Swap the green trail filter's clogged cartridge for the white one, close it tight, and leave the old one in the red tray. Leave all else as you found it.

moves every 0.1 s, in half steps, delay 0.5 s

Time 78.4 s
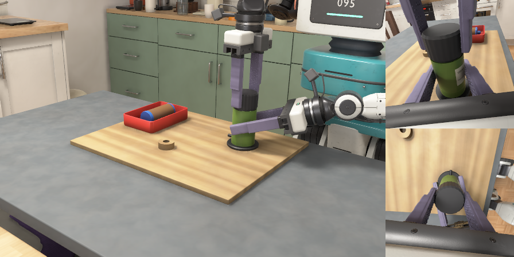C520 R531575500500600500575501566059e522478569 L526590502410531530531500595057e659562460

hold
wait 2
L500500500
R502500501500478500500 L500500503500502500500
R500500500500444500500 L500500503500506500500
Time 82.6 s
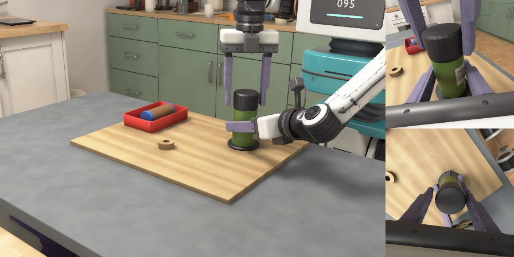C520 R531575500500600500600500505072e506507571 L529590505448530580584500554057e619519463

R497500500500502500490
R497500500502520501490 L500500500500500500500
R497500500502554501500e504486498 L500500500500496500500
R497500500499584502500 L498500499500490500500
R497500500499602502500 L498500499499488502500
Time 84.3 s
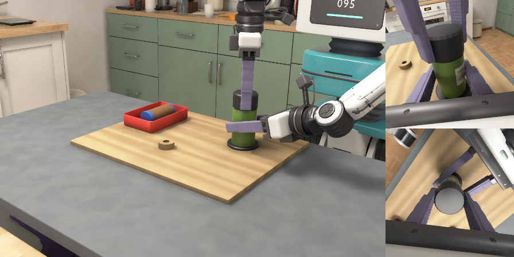C520 R532576500500600500471500404059e508500571 L528590505432530567570500571057e629519457

R499500502502608501500 L500500494500488500500
R499500502502608501500e513476498 L500500494500488500500
R500500500500608503500 L500500494500486500500
R500500500502608501500 L500500494500486500500
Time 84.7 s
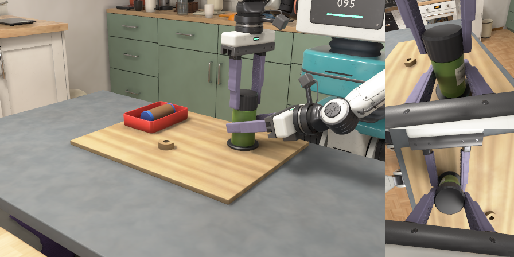C520 R531576500500600500410500457059e509496571 L527590504426530560563500578057e634520455

R500500500500608500500 L498500496500488500500
R500500503500608500500 L500500497500488500500
R502500501502608501500e520472496 L500500497500488500500
R500500500502610501500 L498500496500488500500
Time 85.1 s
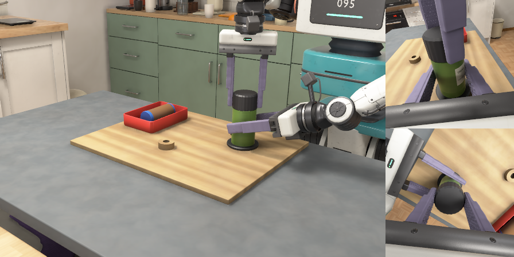C520 R531576500500600500407500538059e512492571 L527590504420530552555500584057e639525453

R500500500500610500500 L497498497500488500500
R500500500500608500500 L498498499500488500500
R501500498500602500500 L500498497500488500500
R501500498500590500500 L500500497500490500500e533584529
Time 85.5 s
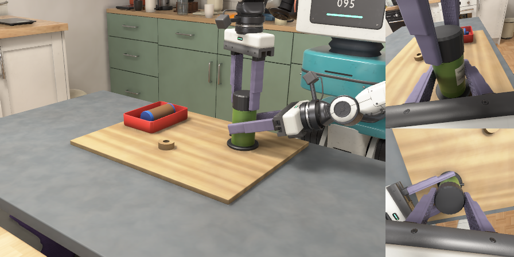C520 R531576500500600500465500594059e514487570 L527590503416530544546500589057e646534452

R500500500500576500500 L500500497500490500500e526566528
R500500500500562500500 L500500497500492500500e517546523
R498500499500542500500 L500500494500494500500
R500500497500520500500
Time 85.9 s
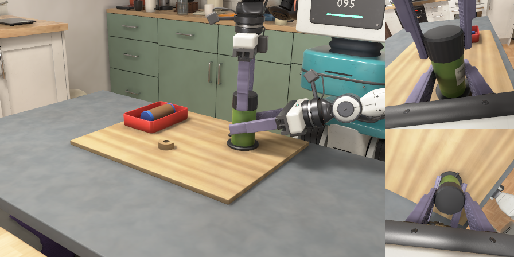C520 R531576500500600500545500589059e518482570 L526590503412531536538500592057e655551455

hold
hold
R497500500
hold
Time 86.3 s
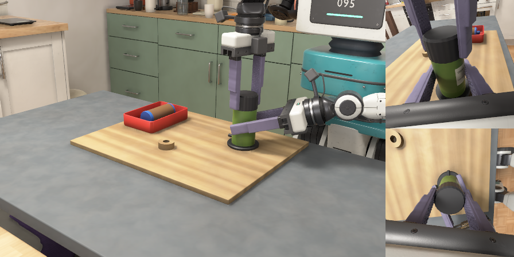C520 R532576500500600500583500555059e521479569 L526590502410531532533500594057e658559459

R497500500499512502500 L500500497500492500500
R497500500499524502500 L498500496502488501500
R498500499500528500500 L500500494502484501500
R500500497500526500500 L498500496500486500500
R498500499500520500500 L498500496500488500500
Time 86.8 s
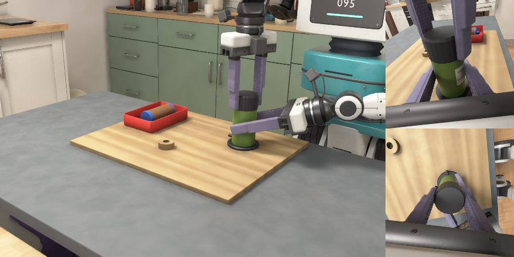C520 R532576500500600500585500552059e521479569 L526590502411531532534500594057e658558458

L500500497
hold
R499500502500506503500
hold
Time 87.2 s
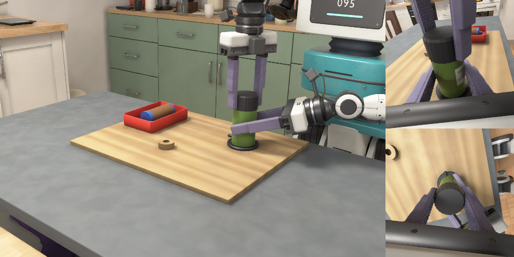C520 R531576500500600500591500542059e522478568 L526590502409531527529500596057e660566463

hold
R497500500500506500532 L501500498500496500540
L501500498500496500540
L501500498500496500540
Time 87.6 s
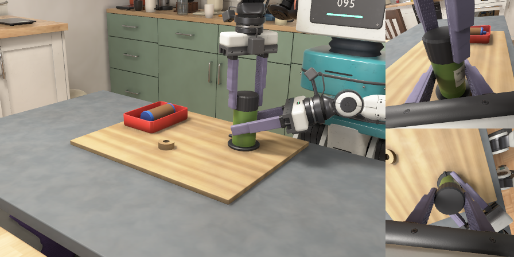C520 R532576500500600500593500537058e523478568 L526590501408531525526500597057e660569464

L502500501500496500533
R499500502
hold
hold
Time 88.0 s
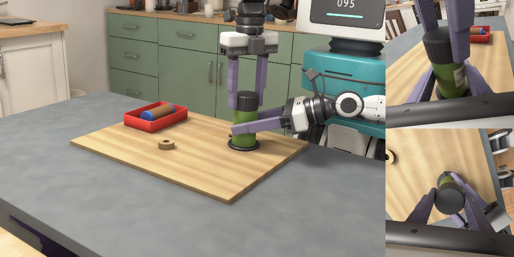C520 R532576500500600500593500537058e522478568 L526590501408531525526500597058e660568464

hold
R500492500 L510496498
R500476500 L527494494
R500452500 L552488487
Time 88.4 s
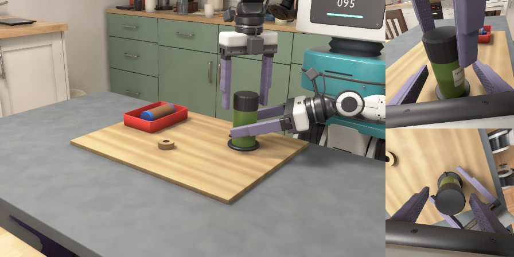C520 R531576500500600499594500535090e523478568 L526590501408531523524500597100e661570466

R500430500 L578478481
R503418500 L591468479
R503412500 L589458480e592432480
R500424500 L574456482
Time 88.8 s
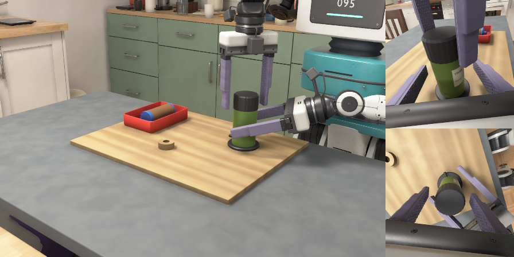C520 R531575500500600500594500535090e523477569 L528589501408531523524500597100e664570465

R499446502 L553466488
R500470500 L532480494
hold
L501498498
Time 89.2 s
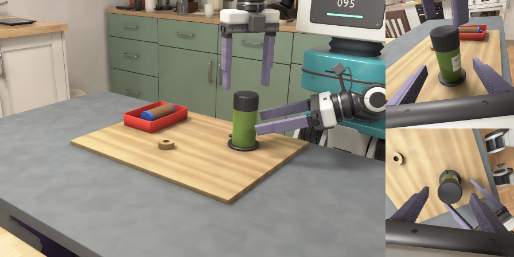C520 R532557500500600499594500535090e525471573 L547582496408531523524500597100e682559462

hold
hold
R500500500
hold
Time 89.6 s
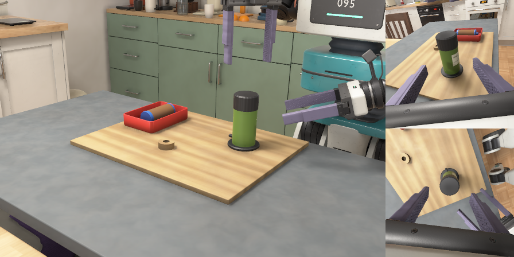C520 R532549500500600499594500535090e527470575 L555577494408531523524500597100e690552461

L498500499
hold
hold
hold
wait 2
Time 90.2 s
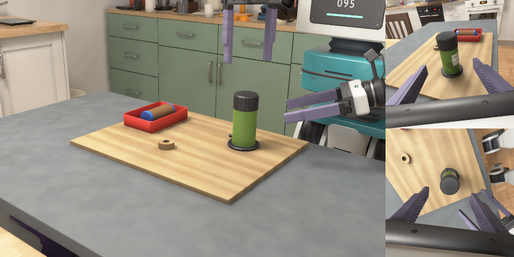C520 R532549500500600500594500535090e527470575 L555577494408531523524500597100e690551461

hold
hold
hold
hold
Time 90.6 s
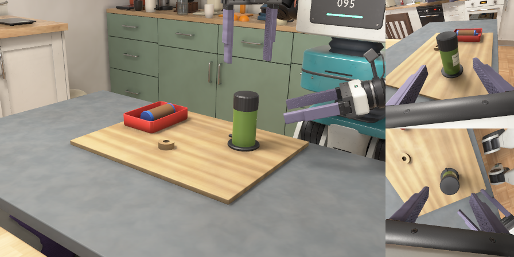C520 R532549500500600500594500535090e527470575 L555577494408531523524500597100e690551461

hold
hold
hold
hold
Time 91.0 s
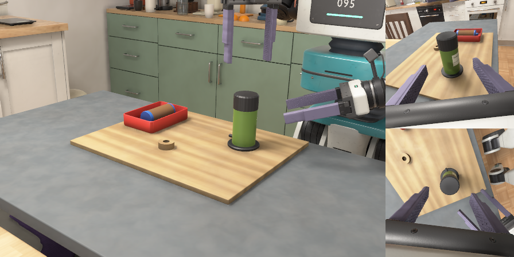C520 R532549500500600500594500535090e527470575 L555577494408531523524500597100e690551461

done
